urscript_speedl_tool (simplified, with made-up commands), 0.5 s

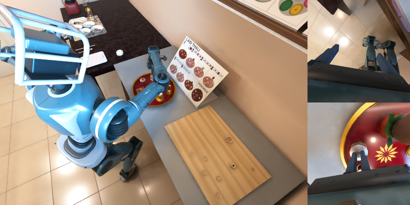R -13 790 808, 0 100 0, 45 1 -89, 12. L -527 610 723, 0 100 0, 85 0 -52, 110. Base. Camera 848, -1 82 57, 100 1 0

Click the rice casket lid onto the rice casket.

right: speedl(in_tool([0.000, -0.001, 0.025, 0.00, 0.00, 0.00]), a=5)
right: rq_move(255)
left: speedl(in_tool([0.000, 0.000, 0.000, 0.00, 0.00, 0.00]), a=5)
left: rq_move(0)
set_base([0.000, 0.000, 0.000])
